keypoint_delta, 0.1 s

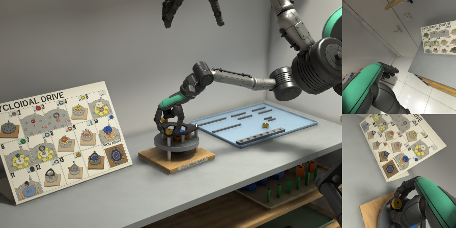R -5 640 1638, 0 100 1, -97 -1 25, 29, tips 15 24 124, 24 69 126, 6 68 125, -10 41 60, -22 40 54. L 52 207 1198, 0 100 0, 100 0 3, 96, tips 15 12 123, 21 -106 124, 4 -106 125, -13 -107 122, -28 -104 102. Base. Camera 1572, 0 34 94, 100 0 0

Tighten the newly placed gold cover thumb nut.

R500500502494500521503500474t500500500i499499500m500500500r500500502l500500502 L500500500 B500500500
